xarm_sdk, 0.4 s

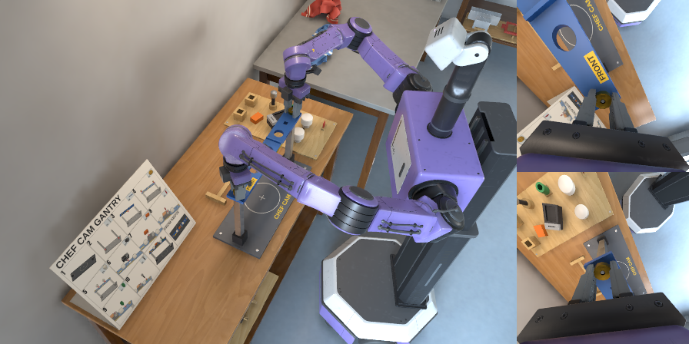R 457 -201 247, 0 0 -100, -77 63 1, 27. L 600 151 248, 0 0 -100, -46 89 0, 27. Camera 488 899 1269, 5 -63 -78, -100 -9 1
right.set_servo_cartesian([456.9, -201.0, 247.5, 179.7, 0.0, -129.4])
right.set_gripper_position(244)
left.set_servo_cartesian([600.3, 151.4, 247.8, -179.9, 0.1, -152.5])
left.set_gripper_position(243)

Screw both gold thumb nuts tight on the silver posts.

right.set_servo_cartesian([455.3, -201.1, 249.3, 179.9, -0.3, -129.3])
right.set_gripper_position(0)
left.set_servo_cartesian([599.5, 151.3, 249.6, -179.9, 0.1, -153.0])
left.set_gripper_position(361)
